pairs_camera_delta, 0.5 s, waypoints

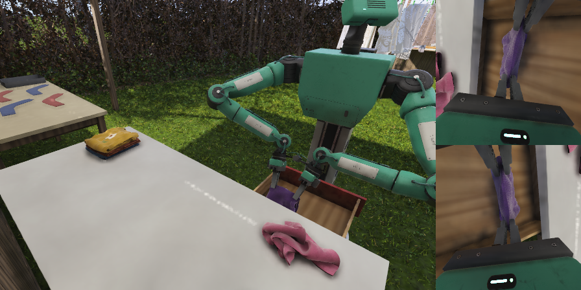R 262 189 1052, -18 98 -1, -54 -11 -83, 8. L 345 226 987, -48 86 19, 54 12 83, 9. Base. Camera 1461, 3 -87 -49

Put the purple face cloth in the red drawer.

R: position x=+32 y=+9 z=+50 rotation rx=+1.2 ry=+0.5 rz=-0.9 grip=-3 | L: position x=+32 y=+9 z=+50 rotation rx=+1.1 ry=+0.4 rz=-0.7 grip=-4 | base forward=+0 left=+0 turn_left=+0.0
